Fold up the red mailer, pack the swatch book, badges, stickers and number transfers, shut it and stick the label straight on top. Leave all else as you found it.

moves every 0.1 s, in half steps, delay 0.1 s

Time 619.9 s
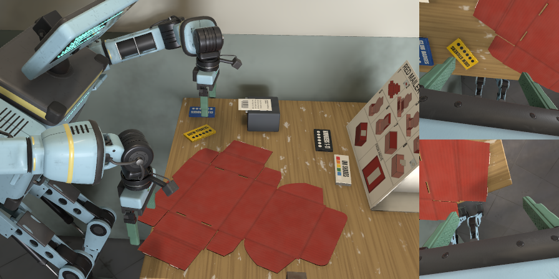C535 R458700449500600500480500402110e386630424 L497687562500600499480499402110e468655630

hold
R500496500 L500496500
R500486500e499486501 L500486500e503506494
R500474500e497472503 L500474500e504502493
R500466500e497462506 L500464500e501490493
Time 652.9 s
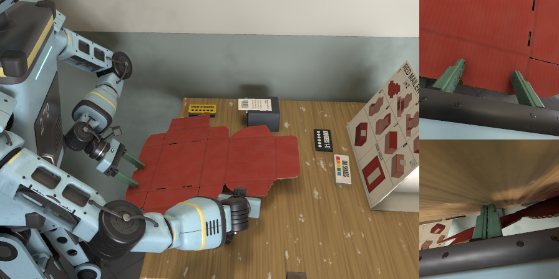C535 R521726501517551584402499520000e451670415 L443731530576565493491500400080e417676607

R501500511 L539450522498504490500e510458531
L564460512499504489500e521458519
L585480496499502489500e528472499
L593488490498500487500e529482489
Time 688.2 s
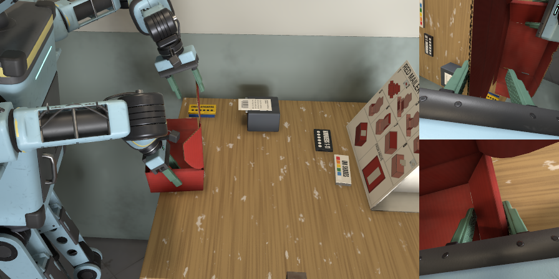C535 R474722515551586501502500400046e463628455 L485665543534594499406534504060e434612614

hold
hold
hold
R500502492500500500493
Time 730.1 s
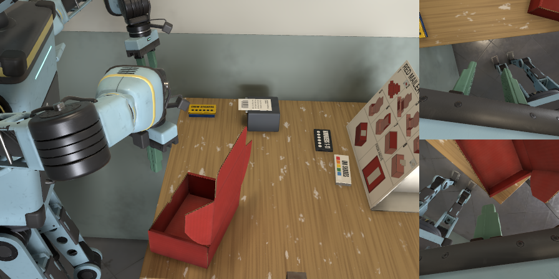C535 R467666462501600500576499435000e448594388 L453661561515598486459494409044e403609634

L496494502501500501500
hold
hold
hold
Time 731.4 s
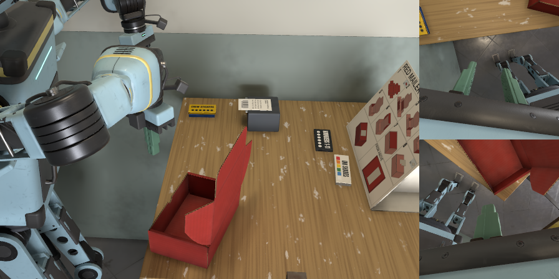C535 R466659464501600500573499431000e448591390 L450658562515598487458494409044e402609635

B500504487
B499508477
B499511467
B499513458
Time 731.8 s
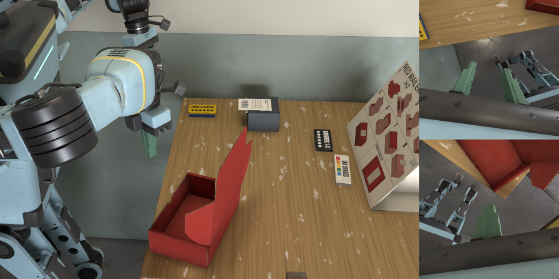C535 R464659462501600500569499428000e444591390 L453658560514598487454494412044e407609635

B499516450
B499519442
B499521436
B499522430
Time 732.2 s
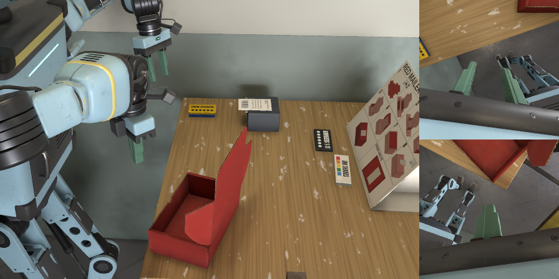C535 R457659456501600500557499418000e427591388 L462658554512598484440494420044e427609636

B499524426
B500525424
B500525422
B499525421
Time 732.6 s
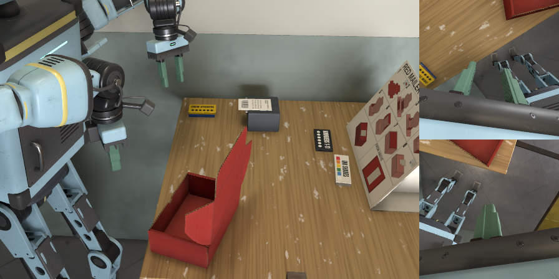C535 R445659450501600499536499407000e401591390 L473658544508598482423494436044e456609632

B499525421
B499525424
B499524427
B499522431
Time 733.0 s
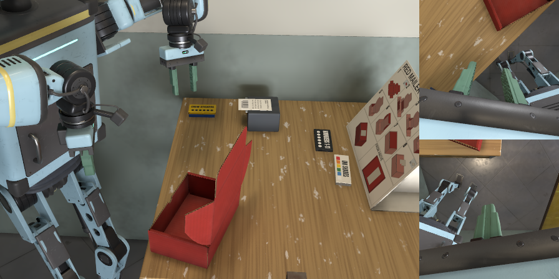C535 R432659446501600499513499401000e374591399 L481658531503598481410494456044e486609620

B499520436
B499518443
B500515451
B500513460
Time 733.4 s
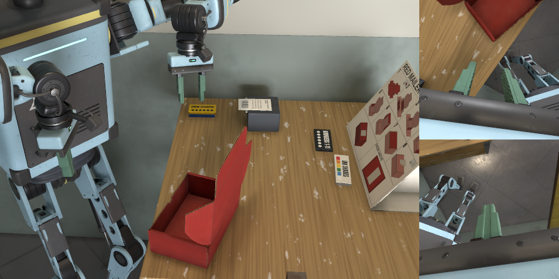C535 R421659445501600499494499400000e355591410 L486659520499598481404494474044e508609605

B499510469
B499507478
B499504488
hold
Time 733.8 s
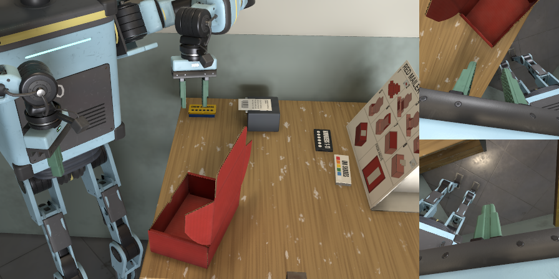C535 R416659446500600499486499401000e346591417 L487659514498598481402494482044e518609596

hold
L500500500
hold
hold
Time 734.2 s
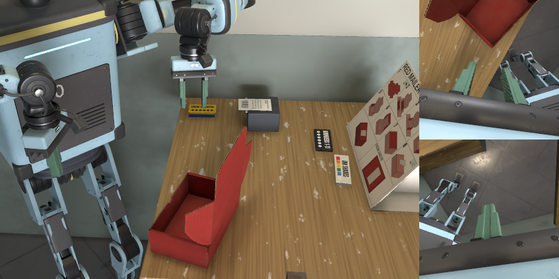C535 R416659446500600499485499401000e345591418 L487659514498598481402494482044e519609596

L500502500
R500514500501500501500e505536483 L501512499501500501500e510526492
R501534499503500503500e514582461 L501532499503500503500e520560483
R503552497503500503500e519612450 L501548499503500503500e527586479
R501552499501500501500e520616454 L501552499e525592482
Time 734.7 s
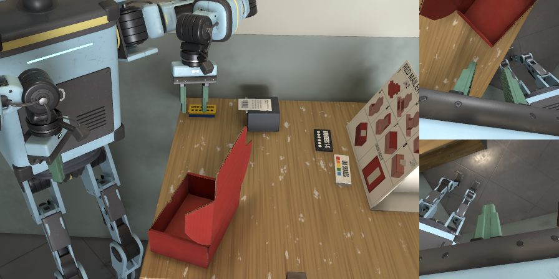C535 R416665446499600501485501401000e347599414 L487664514496598483402493482044e521615594

R500552500e518612462 L500558503503500500500e522600479
R499544501499500499500e517594472 L499556504504500501500e519600476
R499536501e517578478 L501552499503500503500e515588478
R499534501499500499500e517580481 L503560494504500504500e513576482
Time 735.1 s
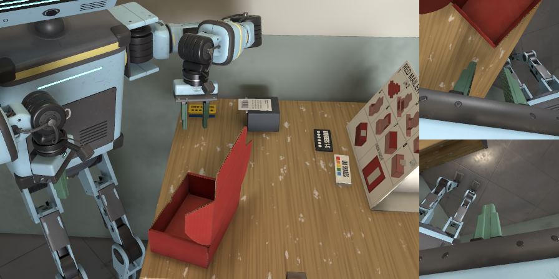C535 R416675446499600501485501401000e351624405 L487677514495599485402492482044e526637590

R500534500499500499500e518580484 L501568496507500507500e509564487
R500530500499500499500e519570488 L500562500507500507500e508552491
R501520501499500499500e522566488 L499544501504500504500e508548491
Re519548493 L499520501
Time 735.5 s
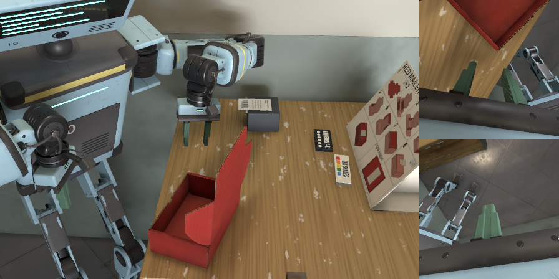C535 R416683446500600500485500401000e354641402 L487691514490599490402489482044e528652586

R500498500499500499500
hold
L500504500501500501500
hold
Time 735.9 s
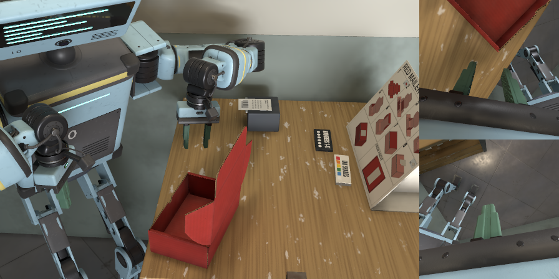C535 R416682446501600499485499401000e356646401 L487692514491599490402489482044e529656586

L504498498500500500531
L524470489501502499500
L549438479501506499500
L566428484501508499500
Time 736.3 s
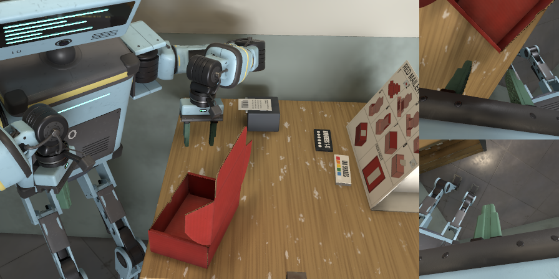C535 R416682446501600499485499401000e356647401 L491687512491599490402489483065e529655585

L575432498503508497500
L584446514503508497500
L590460525503508497500
L598472526503508497500
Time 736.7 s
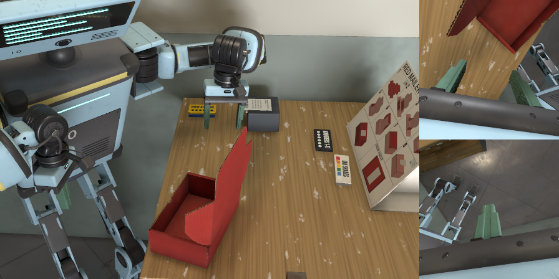C535 R416682446501600499485499401000e356647401 L508673513491599492401491489075e529651585

L602484522503508497500
L604496513503508497500e496496513
R500500500 L607504508503508497500
L606510505503508494500
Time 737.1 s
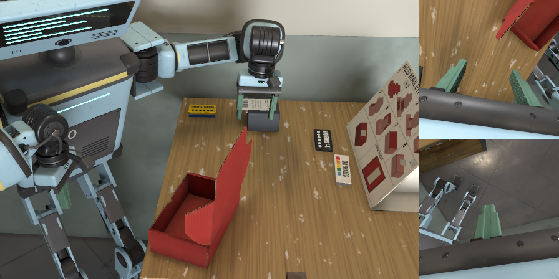C535 R416682446501600499485499401000e356646401 L531670517492600494400492495075e528650589

L605518506503508494500e504500487
L598532514503506497500e501496496
L593546520501506496500e499502504
L588560525503508494500e499510504
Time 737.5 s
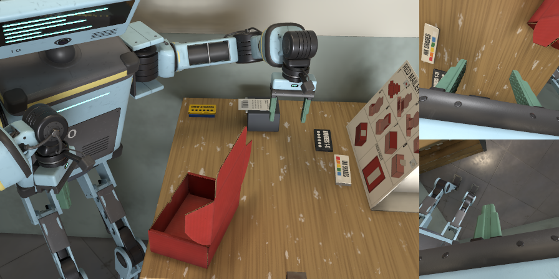C535 R416682446501600499485499401000e356646401 L553675519494600496400494501075e528649587

L582566529503508494500e499512504
L579568529501508496500
L578570530503508497500
L578570527501508496500
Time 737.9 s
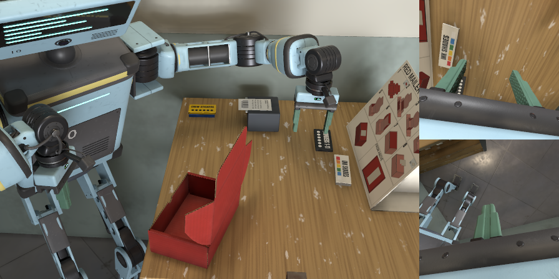C535 R416682446501600499485499401000e356646401 L571688526496600497400496507075e528652587

L578570527501508496500
L579568529503508494500
L579568529503506494500
L573564526501506496500
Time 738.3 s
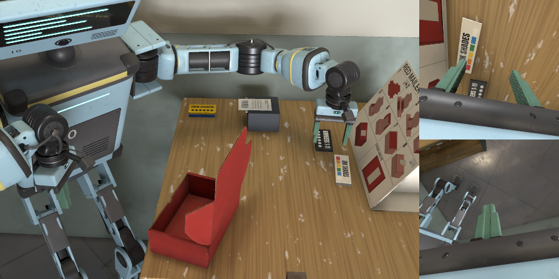C535 R416682446501600499485499401000e356646401 L588703532498600499401498513075e529656582

L569562525503508497500
L552546517
L523522507501502496500
hold
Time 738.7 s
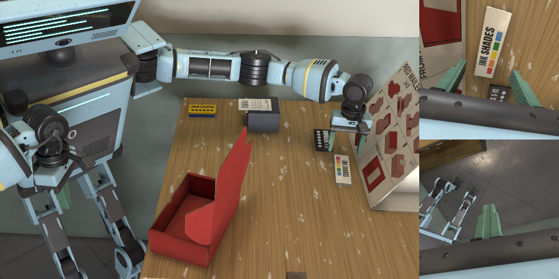C535 R416682446501600499485499401000e356646401 L600714537498600500401498517075e531659570

hold
hold
L499522486
L497542476
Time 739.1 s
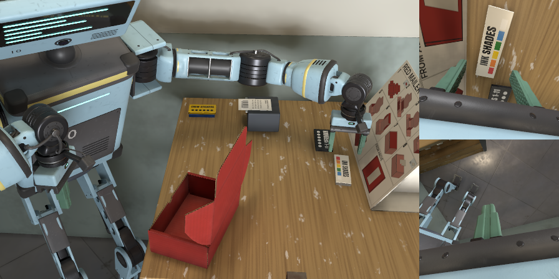C535 R416682446501600499485499401000e356646401 L601715537500600500401500517075e531659570

L494548473
L493546475500500500494
L495536485
L500524494500500500496
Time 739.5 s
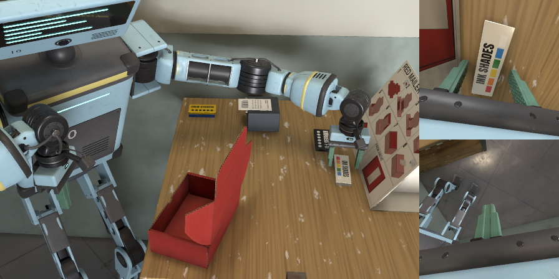C535 R416682446501600499485499401000e356646401 L599725531500600500401500517069e531663566

L500520500
L500520500
L500512500
hold
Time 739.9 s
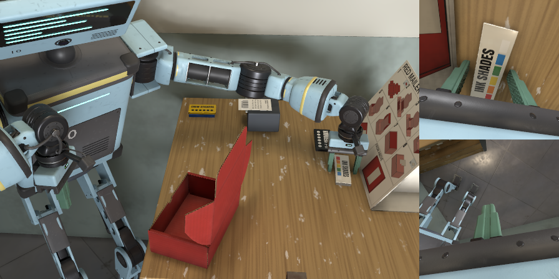C535 R416682446501600499485499401000e356646401 L599729531500600500401500517065e530665564

hold
L500502500500500500494
hold
L500502500501500501494
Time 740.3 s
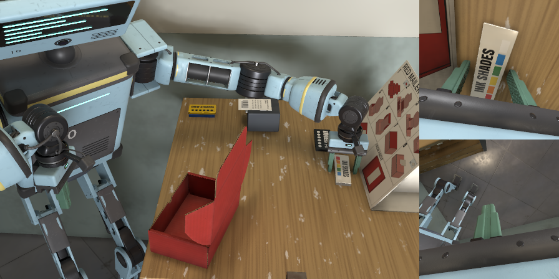C535 R416682446501600499485499401000e356646401 L599729531500600500401500517059e530665564

L500502500501500501494
hold
L500502500500502500494
hold
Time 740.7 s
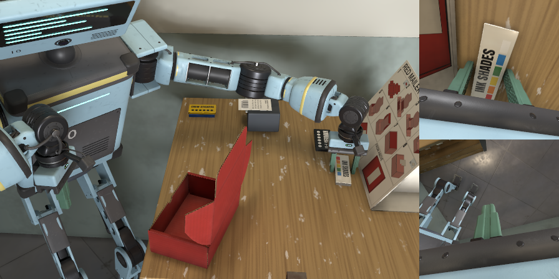C535 R416682446501600499485499401000e356646401 L600729531500600500401500517047e530665564

L499502499500500500494
hold
L500502500501500501494
hold
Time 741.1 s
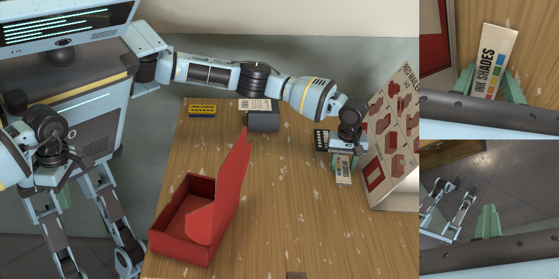C535 R416682446501600499485499401000e356646401 L599729531500600500402500517044e530665564

hold
hold
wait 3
L500458500
L497414500
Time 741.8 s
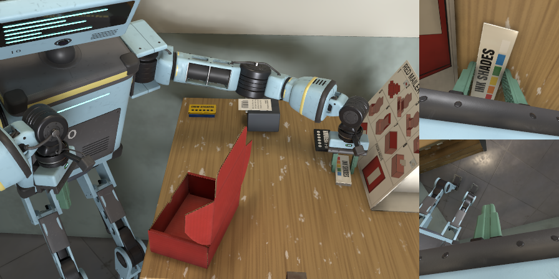C535 R416682446501600499485499401000e356646401 L599728531500600501402500518044e530665564

L493396499
L484400497
L464410492500502500500e501466544
L441424484
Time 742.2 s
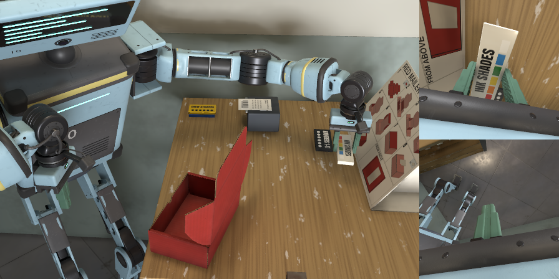C535 R416682446501600499485499401000e356646401 L597706530500600500402500518044e531658569

L425434481499504501500
L420440478
L418444477500504503500
L417446476500504503500
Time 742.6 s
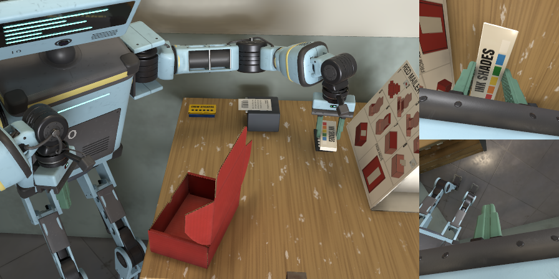C535 R416682446501600499485499401000e356647401 L581691526501600500402501520044e530654581

L415444477500504503500
L415444477
L415446477500504500500e498486509
L413450477e499478504
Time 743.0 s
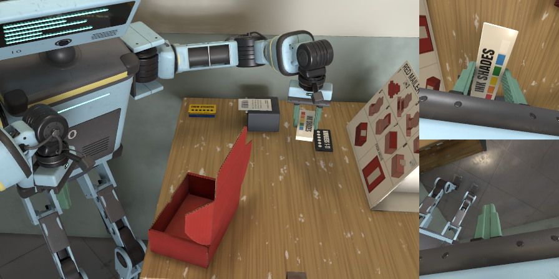C535 R416682446501600499485499401000e356647401 L562679521500600501403500523044e529652585

L408460482500504503500e499476504
L403470485500504503500e499484504
L399482489499504501500e499496504
L398490494499504501500e499496501
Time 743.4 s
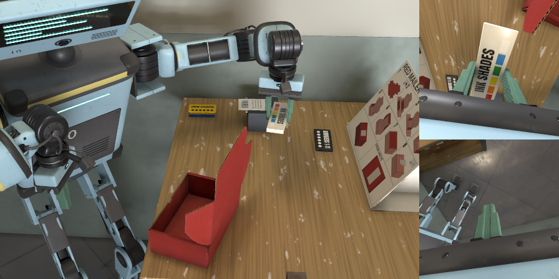C535 R416683446501600499485499401000e356647401 L542671517501600501403501526044e529647587

L396498495500504503500e500498500
L398500491500504503500e502494491
L399510484500504503500
L401520475500504503500
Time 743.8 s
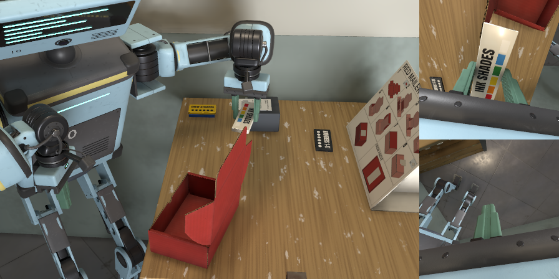C535 R416682446501600499485499401000e356646401 L519670516501600501404501529044e529647587

L408534465500504503500e510496453
L417542454500504503500e511496443
L429548441499504501500e511504426
L444552431499504501500e507514415
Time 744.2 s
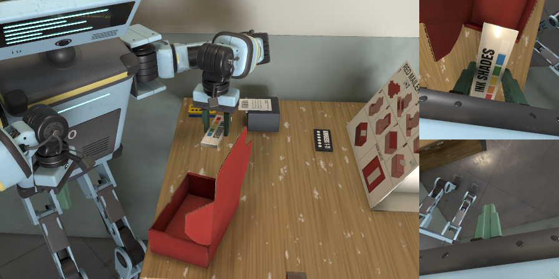C535 R416682446501600499485499401000e356647401 L500678508501600501405500531044e531646577

L457556423499506501500e504524415
L465556420e499524415
L469556418499504501500
L469556418499504501500
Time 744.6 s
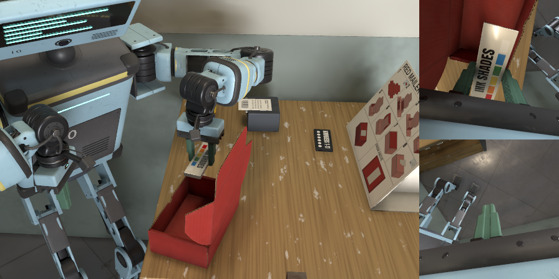C535 R416683446501600499485499401000e356646401 L491690491500600501406500534044e531650557

L469556418500504500500
L472550423499504499500
L482532451
hold
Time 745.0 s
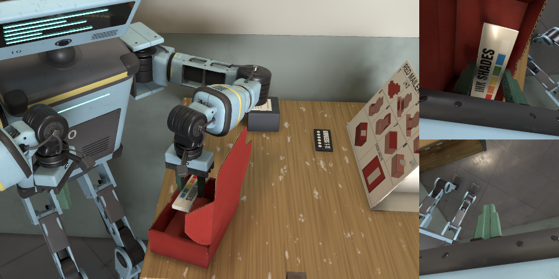C535 R416682446501600499485499401000e356646401 L484702475500600501407500537044e528656539

hold
hold
hold
hold
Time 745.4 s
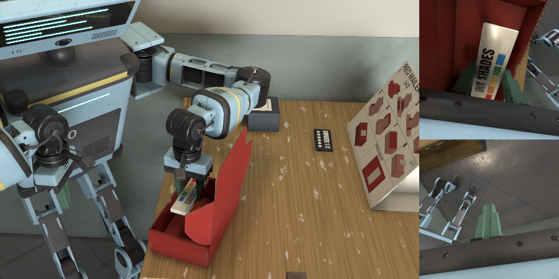C535 R416682446501600499485499401000e356646401 L484702474500600500407500537044e527657537

hold
L501498499
hold
hold
hold
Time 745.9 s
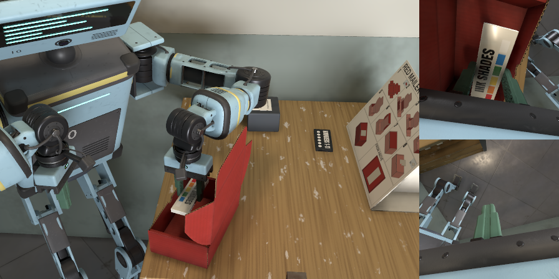C535 R416682446501600499485499401000e356647401 L484702474500600500407500537044e527657537

L499544499
L497588497
L497606497e495546506
L499596499
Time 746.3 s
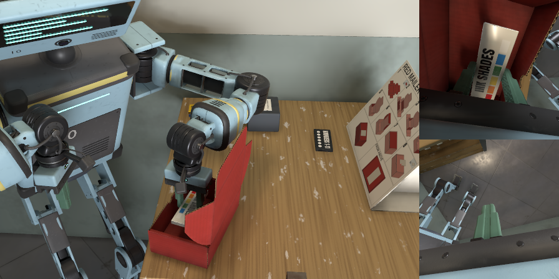C535 R416682446501600499485499401000e356647401 L484714473500600501407500537044e526662538

L497564500
L499532499500498500500
L500516500
L499514501
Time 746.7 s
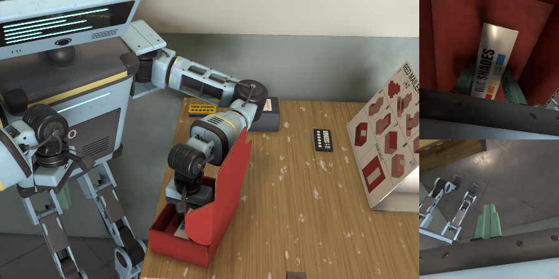C535 R416682446501600499485499401000e356646401 L484727473500600501407500536044e525669538

L500508500
hold
hold
L500502500500500500517
hold
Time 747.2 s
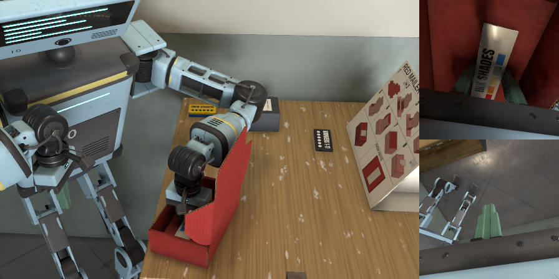C535 R416682446501600499485499401000e356646401 L484728473500600501407500536044e525670538

L500502500
hold
L500484500
L500452500
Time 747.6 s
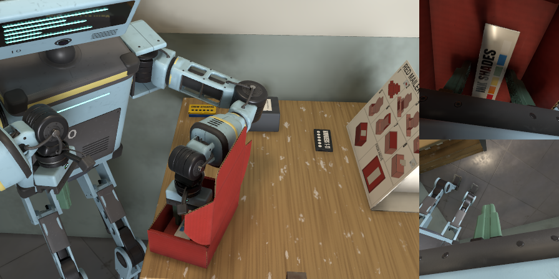C535 R416682446501600499485499401000e356646401 L484728473500600501407500536061e525670538

L500426500
L500420500
L500420500
L500422500e505456494
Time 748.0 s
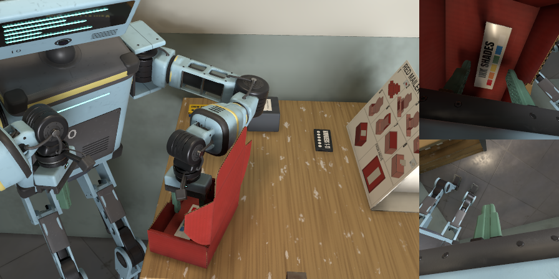C535 R416682446501600499485499401000e356646401 L484714473500600500407500536061e526664538

L508428518500500500525e511456515
L521436551500498500500
L529442575500496500500
L531446582500496500500
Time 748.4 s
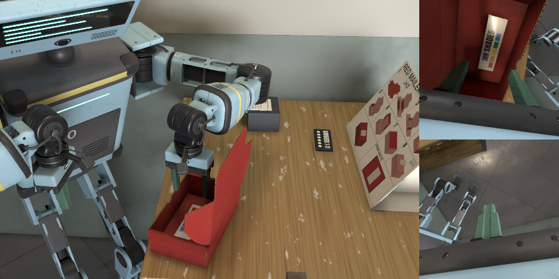C535 R416682446501600499485499401000e356646401 L486698478500600500407500536076e529655542

L531444582500496500500
L529446581501496501500
L534446579503496500500
L542446576503496500500
